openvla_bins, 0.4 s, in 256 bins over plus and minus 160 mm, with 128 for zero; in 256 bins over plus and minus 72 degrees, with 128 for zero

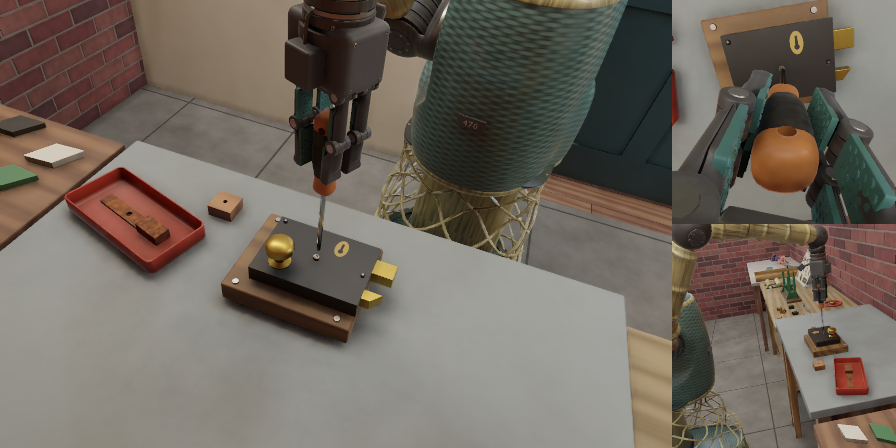R -9 -78 522, -8 71 70, 69 55 -48, 30. Camera 540, 8 -71 -70

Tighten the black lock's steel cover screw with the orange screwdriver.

127 127 129 135 66 67 0
